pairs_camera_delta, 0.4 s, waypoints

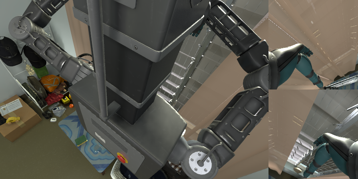R 273 -270 742, -15 61 78, 63 -55 55, 96, tips 15 -12 123, 21 106 124, 4 106 125, -13 107 122. L -165 -432 821, -13 64 76, -61 55 -57, 96, tips 15 12 123, 21 -106 124, 4 -106 125, -13 -107 122. Base. Camera 1794, 11 -63 -77

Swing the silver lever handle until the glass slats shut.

R: position x=+4 y=+96 z=+54 rotation rx=+10.0 ry=-4.0 rz=+25.4 | L: position x=-87 y=+5 z=+113 rotation rx=-0.5 ry=-6.1 rz=+9.2
